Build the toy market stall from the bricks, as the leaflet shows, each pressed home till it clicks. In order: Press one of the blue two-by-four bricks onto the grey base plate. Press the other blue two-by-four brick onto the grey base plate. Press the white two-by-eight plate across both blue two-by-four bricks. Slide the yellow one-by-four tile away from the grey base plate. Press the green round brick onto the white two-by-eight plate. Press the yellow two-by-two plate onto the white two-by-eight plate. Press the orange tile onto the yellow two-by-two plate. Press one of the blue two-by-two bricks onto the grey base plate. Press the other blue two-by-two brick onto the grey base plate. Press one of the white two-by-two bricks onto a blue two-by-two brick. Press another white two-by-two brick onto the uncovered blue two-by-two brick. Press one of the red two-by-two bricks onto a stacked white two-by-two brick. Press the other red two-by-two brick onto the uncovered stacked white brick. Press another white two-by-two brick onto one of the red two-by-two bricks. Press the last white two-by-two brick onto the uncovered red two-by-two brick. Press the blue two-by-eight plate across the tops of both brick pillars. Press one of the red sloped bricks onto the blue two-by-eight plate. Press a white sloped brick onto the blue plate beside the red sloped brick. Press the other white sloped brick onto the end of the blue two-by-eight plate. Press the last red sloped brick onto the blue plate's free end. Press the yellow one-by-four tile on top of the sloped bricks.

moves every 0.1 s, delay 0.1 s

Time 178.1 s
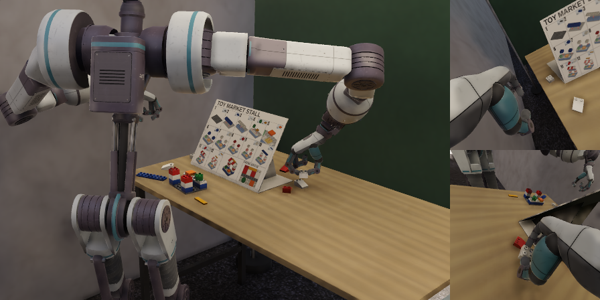C519 R573692739501599488401503517013t525534633i526581635m509556579e603574654 L418665834507599489426498433024t524473633i525412635m509445592e311627747

R472497450499491501500
R472496450499492501500
R472496451499492501500
R472497451500492501500e496490471 Le500500501
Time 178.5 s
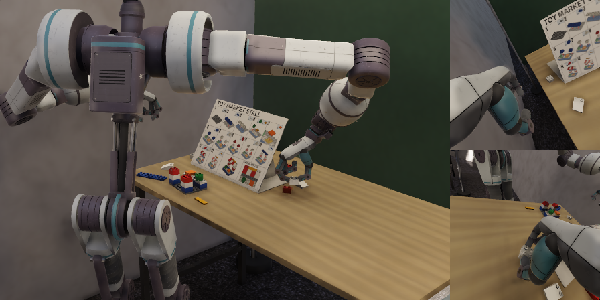C519 R561691718502599488400503504013t525534633i526581635m509556579e602569641 L418665834507599489426498433024t524473633i525412635m509445592e311627747

R472497452500492500500e495491471
R468496455499492500500e496491475
R462496461499491501500e497495485
R455495477499491501500
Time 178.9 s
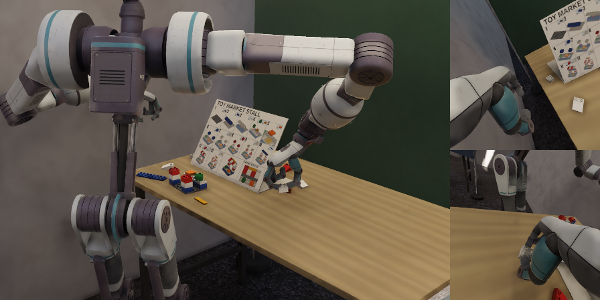C519 R551690700504599489400503494013t525534633i526581635m509556579e601565629 L418665833507599489426497433024t524473633i525412635m509445592e311628747

R449496494499492501500
R448496512499492500500
R450496524500492500500
R452496531500492501500
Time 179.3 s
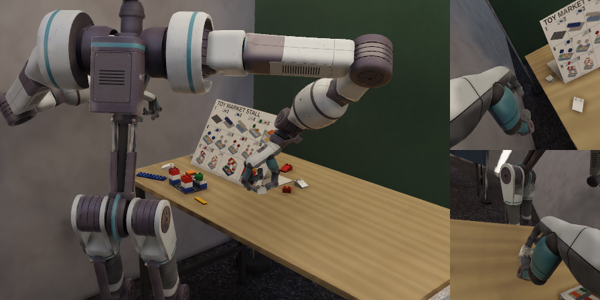C519 R531688692505599489402503482013t525534633i526581635m509556579e602568635 L418665833507599489426498433024t524473633i525412635m509445592e311628747

R453496532500492501500
R453497532500491501500
R453497532500492501500e493523566
R454497533500492500500e489520568
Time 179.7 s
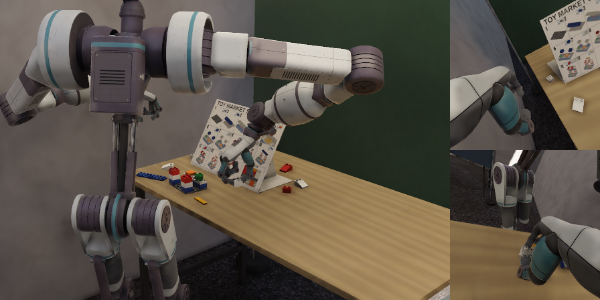C519 R509686707507599489405503468013t525534633i526581635m509556579e602579660 L418665834506599489426497433024t524473633i525412635m509445592e311628747

R454496533500492500500e484519567
R453496531500492501500e480519565
R453496532501492501500e476518564
R454497531501492501500e471517562
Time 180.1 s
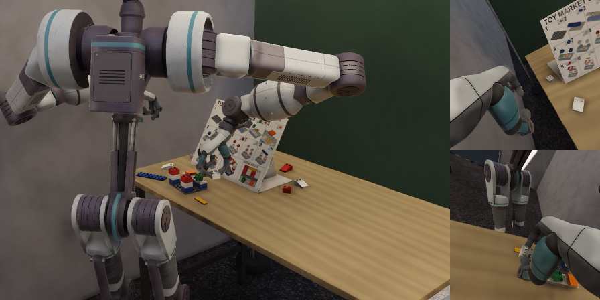C519 R489684721508599490410503457013t525534633i526581635m509556579e596587689 L418665834506599489426497433024t524473633i525412635m509445592e311627747

R455498532501492500500e468515559
R459501528500493500500e468513552
R466505523500494501500e471512541
R478508515
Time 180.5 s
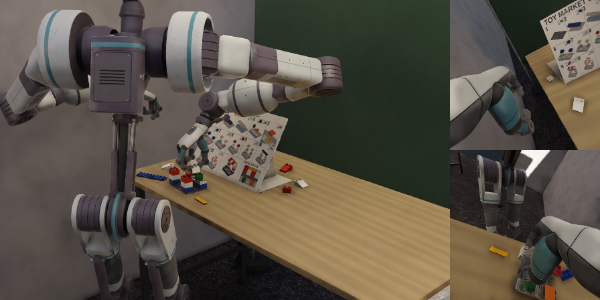C519 R470684733509599491416503447013t525535633i526581635m509556579e583594714 L418665834506599489426497433024t524473633i525412635m509445592e311627747

R490509507501499500500t501511497i502487494
R498507500
hold
hold
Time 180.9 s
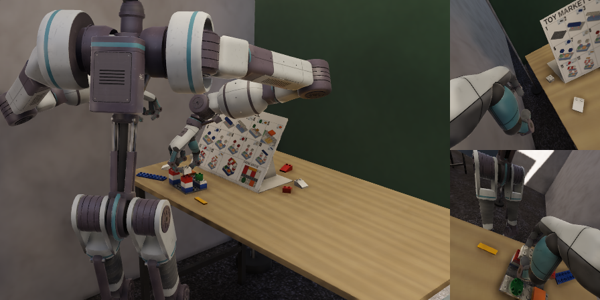C519 R464687738510599491417503444013t525534633i526581635m509556579e577597721 L418665834506599489426497433024t524473633i525412635m509445592e311627747

hold
R500500501
hold
hold
